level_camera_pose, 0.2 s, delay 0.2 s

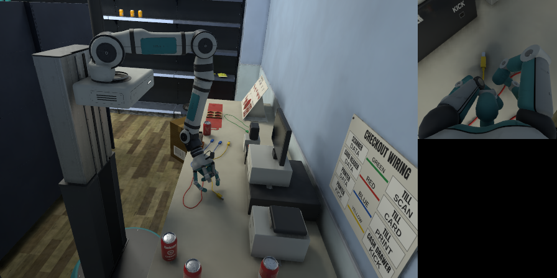R 54 714 913, 46 71 -54, -82 57 5, 48, tips 0 29 98, 25 -8 108, 23 31 146, 17 -23 63, -37 -12 146. Base. Camera 760, 2 46 89, 100 -5 0
R513678478546571446418557505048t500500500i500500500m500500500r500500500l500500500 B500500500

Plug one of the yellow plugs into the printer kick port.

R516683479546571446418558505050t500502492m500501500r500500503
